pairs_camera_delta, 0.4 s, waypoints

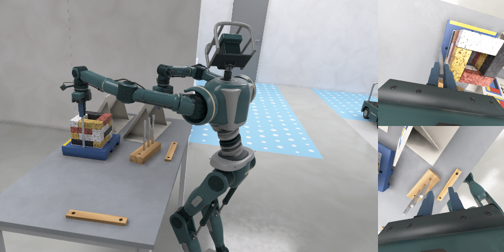R -155 -112 1709, -9 92 38, 80 -16 57, 36. L -537 -61 1499, -8 93 36, 13 -35 93, 11. Base. Camera 794, 8 -93 -37

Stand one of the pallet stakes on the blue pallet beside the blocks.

R: position x=-43 y=+14 z=-38 rotation rx=-0.1 ry=-3.0 rz=-0.7 | L: position x=-4 y=-8 z=+20 rotation rx=+0.0 ry=-0.5 rz=-0.2 grip=-11 | base forward=+0 left=+0 turn_left=+0.0
